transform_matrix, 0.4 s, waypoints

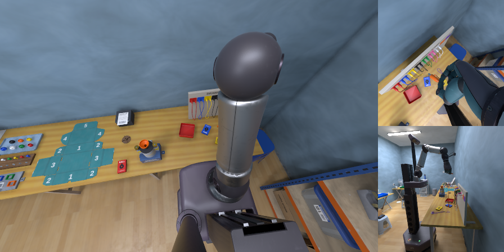R 508 -137 437, 3 55 -83, 31 -80 -52, 0, tips 18 39 107, 19 51 108, 7 46 62, -10 43 56, -23 42 50. Base. Camera 9 146 901, 51 -5 -86, -10 -99 0
matrix: 0.950 0.312 0.025 0.508 0.247 -0.795 0.553 -0.137 0.193 -0.519 -0.833 0.437; gripper: 0.000; thumb: 0.018 0.039 0.107; index: 0.019 0.051 0.108; middle: 0.007 0.046 0.062; ring: -0.010 0.043 0.056; little: -0.023 0.042 0.050
base: 0.000 0.000 0.000

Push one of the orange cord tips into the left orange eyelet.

matrix: 0.985 0.107 0.136 0.496 0.008 -0.814 0.581 -0.196 0.173 -0.571 -0.802 0.333; thumb: 0.021 0.061 0.091; index: 0.024 0.031 0.092; little: -0.022 0.042 0.050
